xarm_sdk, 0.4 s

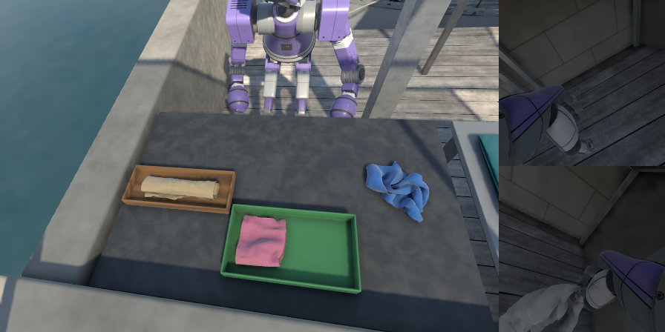R 389 -257 382, 3 -1 -100, 94 -33 4, 0, tips 17 44 122, 21 57 125, 5 55 125, -13 51 121. L 452 223 418, -9 -13 -99, -100 0 9, 39, tips 15 -20 124, 21 -74 125, 4 -74 125, -13 -74 122. Base. Camera 1219 73 1647, -51 -16 -85, -14 98 -11
right.set_servo_cartesian([389.4, -256.6, 382.4, 177.9, -0.1, 70.7])
right.set_gripper_position(0)
right.move_thumb(16.9, 43.8, 122.0)
right.move_index(21.3, 57.0, 125.4)
right.move_middle(4.6, 55.0, 124.6)
right.move_ring(-12.6, 50.9, 121.3)
left.set_servo_cartesian([451.9, 222.6, 418.3, 174.9, -7.7, -89.5])
left.set_gripper_position(347)
left.move_thumb(14.8, -19.8, 124.2)
left.move_index(20.8, -74.1, 125.2)
left.move_middle(3.8, -73.9, 125.2)
left.move_ring(-12.7, -74.3, 121.6)
base.move(0.0, 0.0, 0.0)

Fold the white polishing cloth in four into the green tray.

right.set_servo_cartesian([389.3, -256.6, 382.7, 177.9, -0.1, 70.7])
right.move_thumb(18.8, 66.7, 110.4)
right.move_index(19.6, 40.0, 117.8)
right.move_middle(4.8, 47.1, 120.6)
right.move_ring(-12.6, 50.8, 121.3)
left.set_servo_cartesian([451.8, 222.5, 418.6, 174.9, -7.7, -89.5])
left.set_gripper_position(348)
left.move_thumb(14.9, -19.6, 124.2)
left.move_index(20.7, -73.7, 125.2)
base.move(-21.1, -18.4, -0.1)
